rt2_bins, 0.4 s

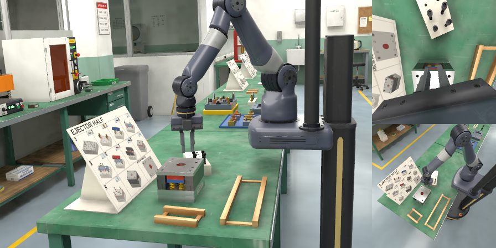R 369 303 132, 0 -1 -100, -96 -29 0, 21. Base. Camera 6 1712 531, 25 -95 -21, -97 -24 -5

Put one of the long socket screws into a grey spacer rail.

0 126 63 116 128 128 173 207 128 128 128
